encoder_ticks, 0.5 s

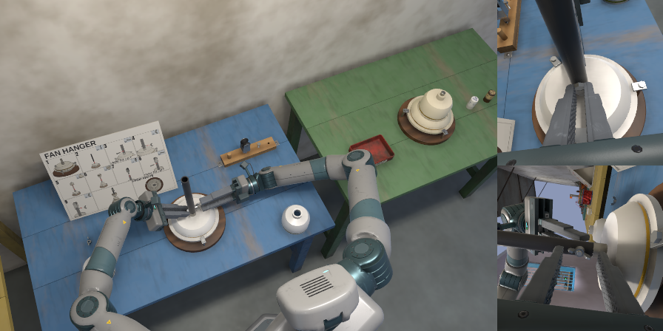R joints 53 50 -89 89 16 37 -47, 625 -118 132, 31 95 0, -1 0 -100, 48. L joints 78 21 -94 71 -54 59 -77, 650 -48 132, -22 -67 -71, -94 34 -3, 12. Torso joints 685. Base. Camera 36 244 1655, 34 -34 -88, -68 -73 2
2650,2618,1040,3059,2231,2473,1510,48,2932,2287,980,2855,1430,2716,1173,12,685,0,0,2048

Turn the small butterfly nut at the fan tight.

2525,2581,1246,3050,1998,2453,874,48,2930,2286,980,2854,1430,2713,1173,0,686,0,0,2048
